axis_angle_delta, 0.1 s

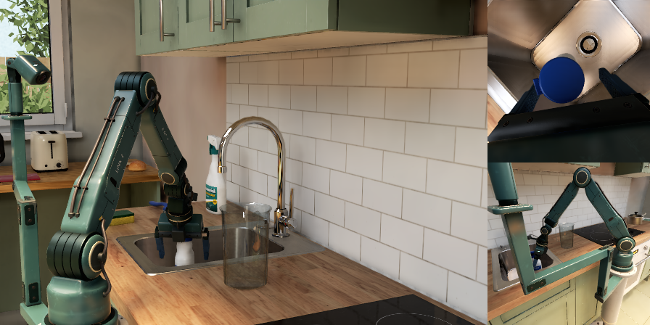R 390 321 911, 25 32 -91, 78 -63 -1, 110. Camera -323 -1019 1379, 55 82 -14, 83 -56 0

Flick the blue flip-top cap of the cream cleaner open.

position: 0.3 -0.1 1.0; rotation: -0.84 -0.54 0.00 1.9
